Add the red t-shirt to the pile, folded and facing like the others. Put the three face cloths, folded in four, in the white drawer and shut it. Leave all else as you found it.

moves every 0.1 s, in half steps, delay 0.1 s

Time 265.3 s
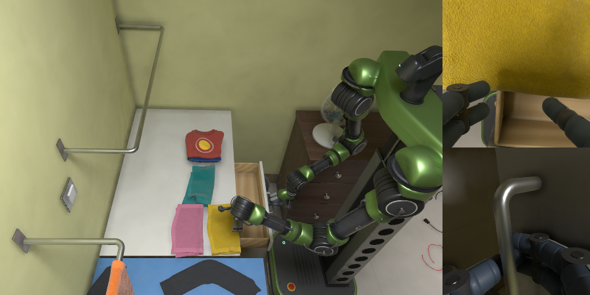C547 R577846477432573498427432499000t500501641i512501643m488501643e673767518 L529804426500600500498500600050t500534645i512467647m488467646e610774392

R496494504
hold
hold
hold
hold
R502498500
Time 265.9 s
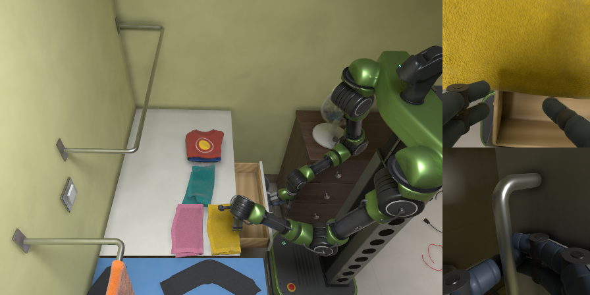C547 R576846477432573498427432499000t500501641i512501643m488501643e673767518 L528804427500600500498500600050t500534645i512467647m488467646e610773392

R504498500
R508498499
R512498499500500498500
R516496501
R518496501
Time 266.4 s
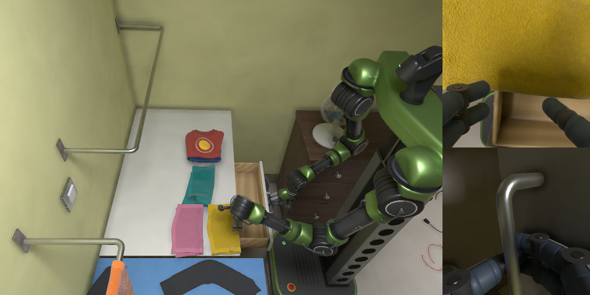C547 R577847477432573498427432499000t500502641i512501643m488502643e674767519 L528804427500600500498500600050t500534645i512467647m488467646e610773392

R518496501500500498500m500484491
R518496499
R518496499500500498500
R518496499
R520496500500500498500i500483490
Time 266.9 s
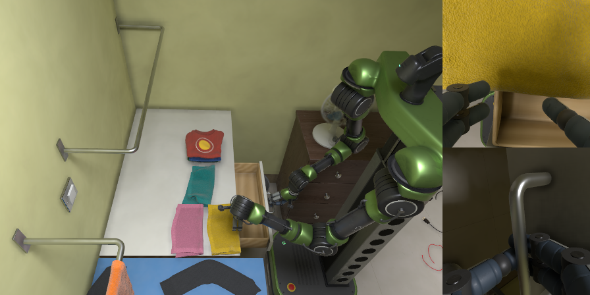C547 R580846477433574498426433499000t500502641i512502644m488503643e675766521 L528804427500600500498500600050t500534645i512467647m488467646e610774392

R522496500
R524496500502500498500
R524494500
R524494500500500498500
R522494500500500498500
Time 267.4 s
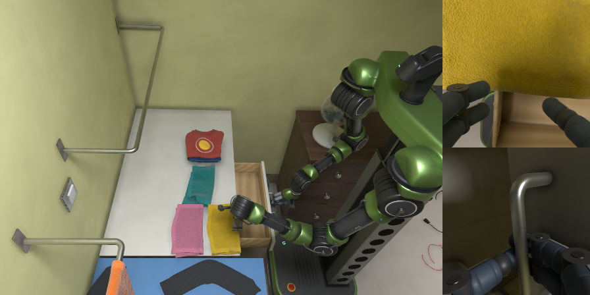C547 R583846477434575498425434499000t500502641i512502644m488503644e675765523 L528804427500600500498500600050t500534645i512467647m488467646e610774392

R522494500
R522494500500500498500
R524494500
R524494500500500498500
R524494500
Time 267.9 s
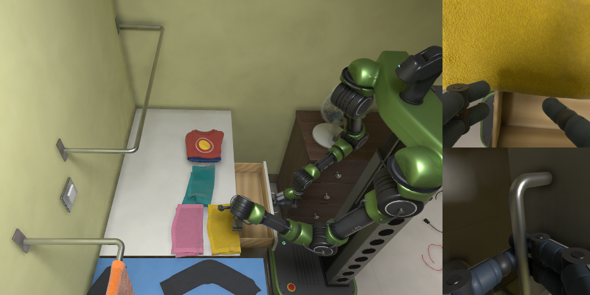C547 R586846477435576498424435499000t500502641i512502644m488503644e676764525 L528804427500600500498500600050t500534645i512467647m488467646e610774392

R522494500500500498500
R522492500
R524492500
R524492500502498498500
R522492500
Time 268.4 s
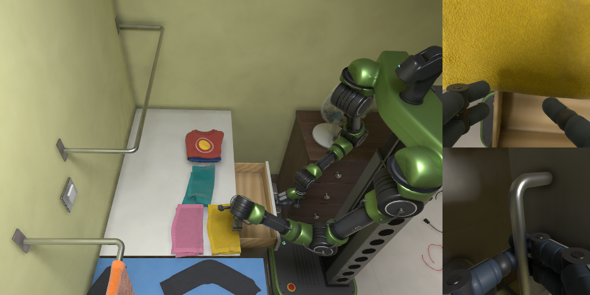C547 R589846478436577498423436499000t500502641i512502644m488503644e676763528 L528804427500600500498500600050t500534645i512467647m488467646e610774392

R522492498500500498500
R522492498
R522492498m500483490
R518492499
R514492499
